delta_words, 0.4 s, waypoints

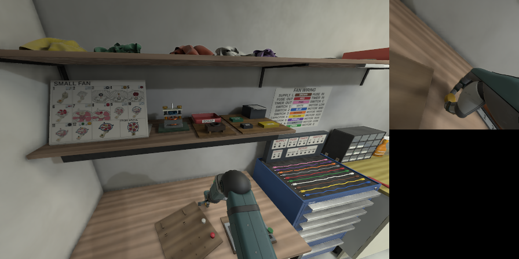R 87 845 647, 0 100 0, -11 0 99, 9, tips 15 30 123, 16 64 125, 7 44 70. Base. Camera 872, 0 39 92, 100 0 0

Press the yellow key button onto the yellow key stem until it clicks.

R right 46 up 48 away 37 cw 5 close 9t501513496i502487496m500500496
